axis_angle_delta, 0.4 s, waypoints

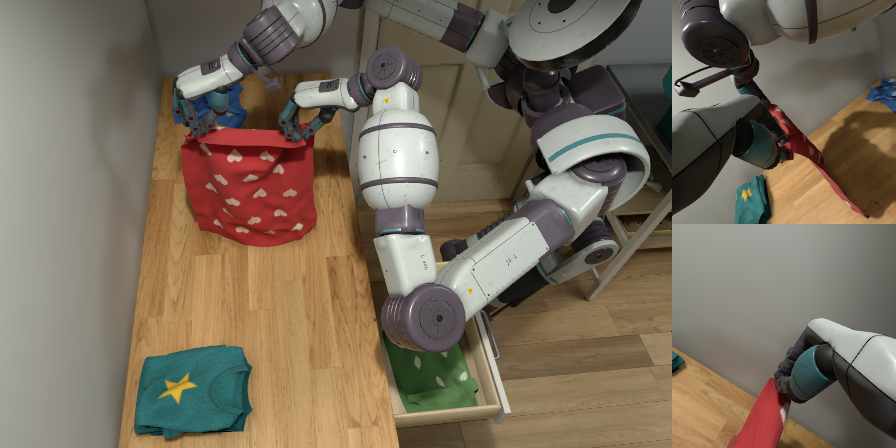R 873 35 1245, 25 2 -97, 96 8 25, 0, tips 21 43 152, 29 54 152, 7 57 152. L 650 42 1227, 25 -5 -97, -95 19 -25, 0, tips 20 -55 152, 28 -72 155, 6 -70 152. Base. Camera 719 898 2019, -11 -60 -79, -99 11 5

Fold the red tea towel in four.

right position: -0.2 -3.6 -2.3; rotation: -0.09 0.87 -0.48 1.6; thumb: 0.4 3.1 -1.3; index: -0.1 -1.7 -0.9; middle: 0.0 -0.8 -0.4
left position: -0.1 -3.5 -2.2; rotation: 0.24 0.88 0.40 1.2; thumb: 0.5 -3.0 -1.5; index: 0.1 2.4 -1.1; middle: 0.1 0.6 -0.3
base: 0.0 0.0 0.0
